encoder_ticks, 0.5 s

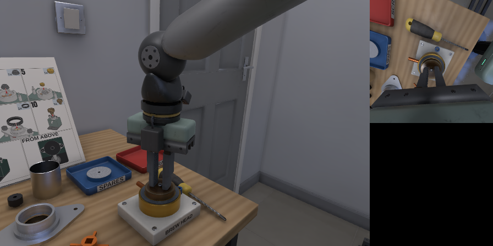R joints -43 11 -22 112 5 58 84, 435 168 77, 0 0 -100, -91 -41 0, 16. Torso joints 362. Camera 134 433 323, 65 -70 -31, -72 -69 5
1562,2173,1798,3321,2103,2710,3008,16,362

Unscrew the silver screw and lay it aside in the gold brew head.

1493,2178,1718,3322,2126,2710,3732,16,362
